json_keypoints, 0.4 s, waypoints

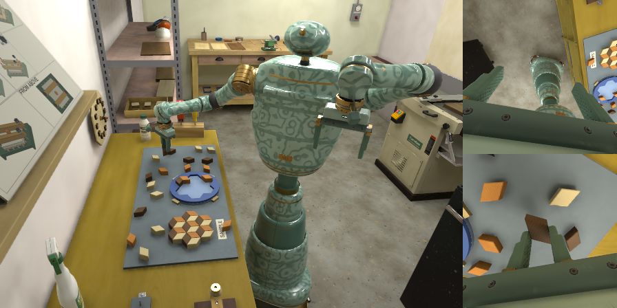R 118 -621 102, 0 -1 -100, -38 -92 1, 29. L 481 200 502, 0 0 -100, 0 -100 0, 110. Base. Camera 1299 205 935, -80 -31 -52, -39 92 4
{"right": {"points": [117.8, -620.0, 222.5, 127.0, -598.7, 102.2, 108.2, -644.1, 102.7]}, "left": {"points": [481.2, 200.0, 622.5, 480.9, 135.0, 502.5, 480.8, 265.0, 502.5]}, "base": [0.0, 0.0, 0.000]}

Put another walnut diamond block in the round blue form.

{"right": {"points": [188.0, -471.8, 220.8, 189.6, -452.1, 100.7, 186.2, -493.2, 101.0]}}
